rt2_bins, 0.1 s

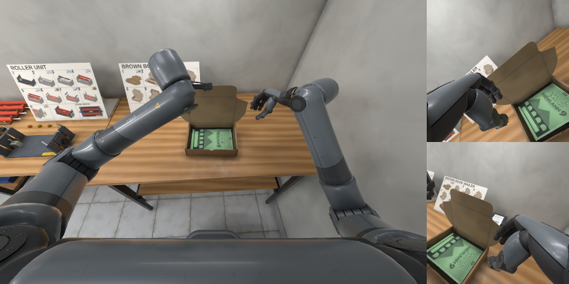R 572 -176 237, 0 45 -90, 99 14 8, 37, tips 17 20 124, 26 73 125, 6 74 125, -15 74 121. L 559 91 281, 4 3 -100, -100 -2 -4, 34, tips 17 -20 124, 26 -71 125, 6 -71 125, -15 -72 121. Base. Head 0 54. Camera 123 0 646, 59 0 -81, 0 -100 0

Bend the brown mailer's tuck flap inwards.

0 138 128 131 134 130 124 175 127 120 130 129 134 128 128 130 129 128 128 128 137 123 134 134 129 127 194 127 137 131 129 121 130 128 124 130 128 128 128 128 128 128 128 128
